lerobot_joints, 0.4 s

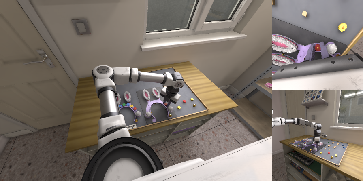R joints -11 94 98 114 90 81 134, 551 -323 27, 0 0 -100, -84 -54 0, 19. Torso joints 610. Base. Camera 245 -21 598, 63 -17 -75, -26 -96 0
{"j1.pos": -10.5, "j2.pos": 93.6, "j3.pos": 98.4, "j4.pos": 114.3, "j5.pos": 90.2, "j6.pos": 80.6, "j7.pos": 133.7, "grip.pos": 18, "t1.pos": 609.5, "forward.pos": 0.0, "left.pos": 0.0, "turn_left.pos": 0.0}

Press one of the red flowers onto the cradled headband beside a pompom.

{"j1.pos": -10.4, "j2.pos": 93.9, "j3.pos": 98.1, "j4.pos": 114.2, "j5.pos": 89.7, "j6.pos": 81.0, "j7.pos": 133.7, "grip.pos": 0, "t1.pos": 609.8, "forward.pos": 0.0, "left.pos": -0.2, "turn_left.pos": 0.0}
